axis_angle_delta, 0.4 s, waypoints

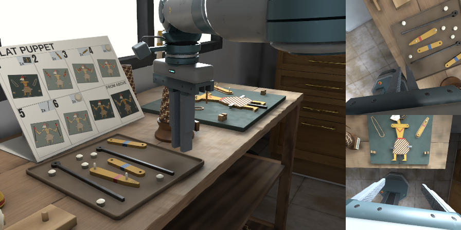R 416 -113 286, 0 0 -100, 0 -100 0, 128. L 390 507 96, 0 -1 -100, 98 -19 0, 17. Base. Camera -17 1009 365, 62 -72 -31, -76 -65 0

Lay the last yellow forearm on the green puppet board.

right position: 0.0 0.0 0.0
left position: 7.8 7.6 -2.4; rotation: 0.01 -0.03 -1.00 8.6
base: 0.0 0.0 0.0
